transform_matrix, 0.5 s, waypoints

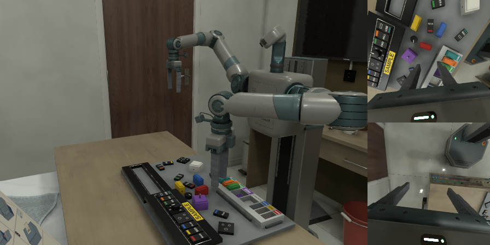R 383 -501 255, 0 0 -100, 0 100 0, 128. L 558 342 94, -1 0 -100, -81 -59 1, 56. Base. Camera 1018 1086 545, -39 -88 -28, -92 40 1
right matrix: -1.000 0.000 -0.002 0.383 0.000 1.000 0.002 -0.501 0.002 0.002 -1.000 0.255; gripper: 0.128
left matrix: 0.589 -0.808 -0.009 0.558 -0.808 -0.589 -0.005 0.342 -0.001 0.010 -1.000 0.094; gripper: 0.056
base: 0.000 0.000 0.000

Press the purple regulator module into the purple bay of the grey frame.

right matrix: -1.000 0.000 -0.001 0.383 0.000 1.000 0.002 -0.501 0.001 0.002 -1.000 0.255
left matrix: 0.964 -0.265 0.003 0.636 -0.265 -0.964 -0.006 0.357 0.004 0.005 -1.000 0.087
